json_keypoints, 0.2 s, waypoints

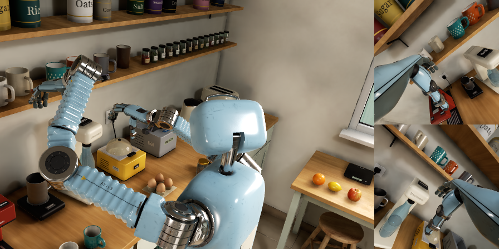R 604 -243 1303, 36 -1 -93, 93 -2 36, 108, tips 16 23 127, 25 155 128, 7 155 127, -12 156 123, -28 156 103. L 613 74 1472, 0 0 -100, -100 0 0, 108, tips 16 -23 126, 25 -155 127, 7 -155 127, -11 -156 122, -28 -156 103. Camera -287 764 1996, 45 -78 -44, -83 -55 12
{"right": {"points": [561.1, -242.1, 1414.8, 544.7, -241.6, 1279.8, 664.0, -244.6, 1326.0], "thumb": [15.9, 23.1, 126.6], "index": [24.7, 154.9, 127.6], "middle": [6.5, 155.2, 127.1], "ring": [-11.5, 155.7, 122.7], "little": [-28.1, 155.6, 103.2]}, "left": {"points": [613.4, 74.3, 1591.8, 549.2, 74.1, 1471.9, 677.2, 74.2, 1471.7], "thumb": [16.1, -22.9, 126.4], "index": [24.9, -155.2, 127.3], "middle": [6.5, -155.1, 127.3], "ring": [-11.4, -155.8, 122.5], "little": [-28.0, -155.7, 103.1]}}

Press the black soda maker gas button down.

{"right": {"points": [557.9, -245.6, 1414.8, 540.2, -245.0, 1280.0, 660.0, -249.0, 1325.0], "thumb": [15.8, 22.9, 126.5], "middle": [7.0, 155.7, 127.0], "ring": [-11.5, 155.9, 122.6], "little": [-28.1, 155.7, 103.6]}, "left": {"points": [613.5, 74.2, 1591.6, 549.5, 74.0, 1471.6, 677.5, 74.2, 1471.5]}}
